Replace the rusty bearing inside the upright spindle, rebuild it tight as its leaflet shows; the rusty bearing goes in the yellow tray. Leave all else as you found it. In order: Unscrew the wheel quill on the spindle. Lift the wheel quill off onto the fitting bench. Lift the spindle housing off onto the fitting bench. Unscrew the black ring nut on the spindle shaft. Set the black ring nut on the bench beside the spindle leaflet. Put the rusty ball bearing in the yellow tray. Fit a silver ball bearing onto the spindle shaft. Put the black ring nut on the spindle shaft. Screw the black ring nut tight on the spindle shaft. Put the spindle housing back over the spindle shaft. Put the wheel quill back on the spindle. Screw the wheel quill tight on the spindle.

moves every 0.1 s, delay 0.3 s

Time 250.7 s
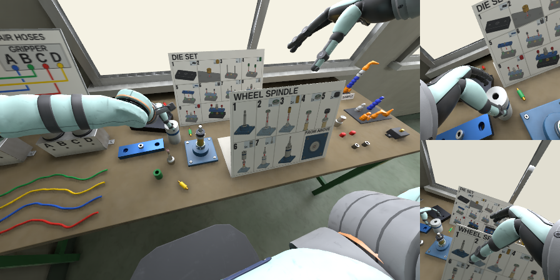C552 R550526327453588497495500600081t513490603i518589604m503590605e625524266 L468594345539591516539500408065t513500604i520422605m505422605e400536274 E481544

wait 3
L500504498
L500510498
L499512499
L499512499t500497500i500503500m500503500
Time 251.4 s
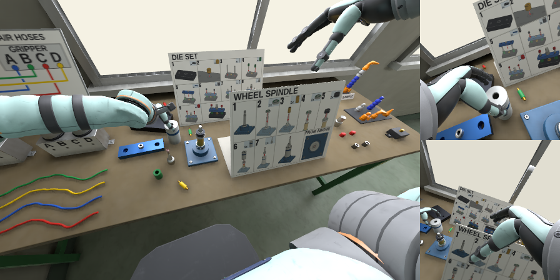C552 R550526327453588497495500600081t513490603i518589604m503590605e624524266 L468594345539591516539500408065t513500604i520422605m505422605e400536275 E481544

L500510499501499499500t500491500i500509500m500508500
L500507498t500488500i500513500m500512500
L499503498500500500500t500488500i500512500m500512500
Lt500497500i500501500m500501500
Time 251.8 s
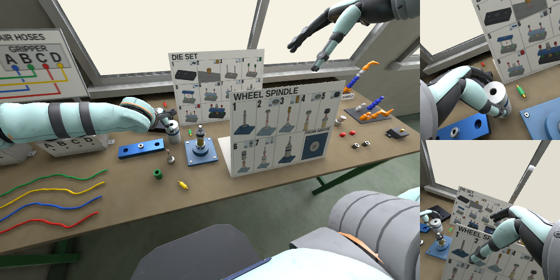C552 R550526327453588497495500600081t513490603i518589604m503590605e625524266 L468600345539591516539500408063t513499604i520424605m505423605e401541275 E481544

Lt501489499i499504500m500504499
Lt501478496i498510499m500509497
Lt502472494i498514498m500514497
hold
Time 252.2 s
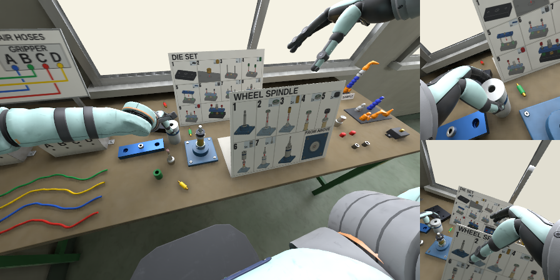C552 R550526327453588497495500600081t513490603i518589604m503590605e625524266 L468601345539591517539500408047t513491605i521431605m505431606e401541275 E481544

L499498499t502471492i498518497m499517496
L499491499
L500481498
L501467498t503470492
L503455496e502472497
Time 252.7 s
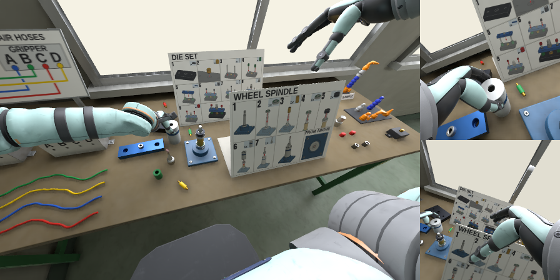C552 R550526327453588497495500600081t513490603i518589604m503590605e624524266 L468601345539591516539500408044t513488604i520432605m505432605e400541275 E481544

L507447493e504466496
L513446491e508466497
L519447488e511468498
L525450486e516469499
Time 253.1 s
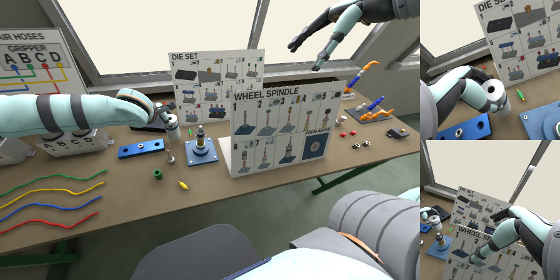C552 R550526327453588497495500600081t513490603i518589604m503590605e625524265 L469587344539591517539500408044t512489605i520433605m504432605e401530273 E481544

L531456483e522469501
L535462480
L537474478
L535486479
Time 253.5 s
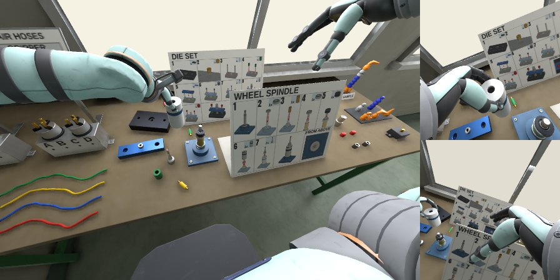C552 R550526327453588497495500600081t513490603i518589604m503590605e625523265 L479566339539591517539500408044t512489605i520433605m504432605e408516273 E481544

L525496485
L513503491
L504503496
hold
